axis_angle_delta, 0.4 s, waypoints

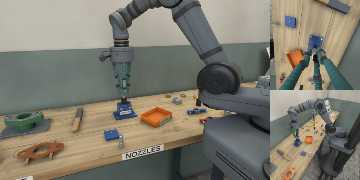R 500 306 119, 0 -1 -100, 59 81 -1, 26. Base. Camera -161 481 354, 90 -31 -32, -33 -94 -2

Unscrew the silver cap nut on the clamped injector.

position: 0.0 0.1 0.1; rotation: 0.01 0.01 1.00 50.7; gripper: 1.7
base: 0.0 0.0 0.0
